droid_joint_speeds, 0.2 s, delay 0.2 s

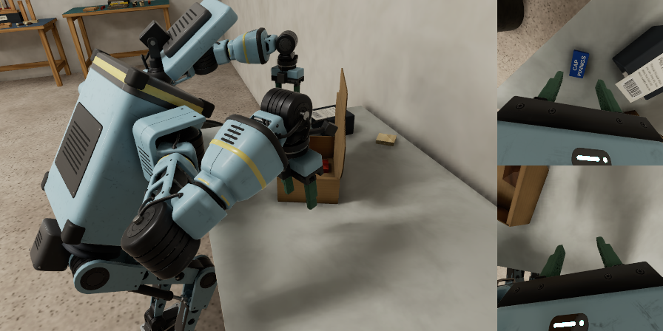R joints 127 127 -57 130 112 -105 8, 220 -523 942, 17 1 -99, 0 -100 -1, 60. L joints 141 -3 -93 46 103 -97 67, 628 -12 908, 1 0 -100, 30 -96 0, 62. Torso joints 255. Base. Camera -210 -986 1396, 47 72 -51, 81 -58 -7

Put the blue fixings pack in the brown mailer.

[0.00, -0.02, 0.00, 0.00, 0.00, 0.00, 0.02, 0.45, -0.21, 0.13, -0.04, 0.29, -0.13, 0.20, 0.16, 0.44, 0.000, 0.000, 0.000, 0.00]
